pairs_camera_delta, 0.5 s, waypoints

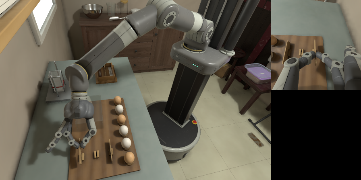R -223 212 624, -1 100 4, -98 0 -22, 0, tips 0 -13 175, 30 103 174, 0 9 177, -30 103 174. Base. Camera 676, 7 -74 -67

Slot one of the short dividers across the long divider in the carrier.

position x=+4 y=-49 z=-8 rotation rx=-0.8 ry=+2.5 rz=+2.2 grip=+1 thumb thumb_x=+0 thumb_y=+6 thumb_z=-2 index index_x=+0 index_y=+5 index_z=-3 middle middle_x=+0 middle_y=-10 middle_z=-5 ring ring_x=+0 ring_y=+5 ring_z=-3 | base forward=+0 left=+0 turn_left=+0.0
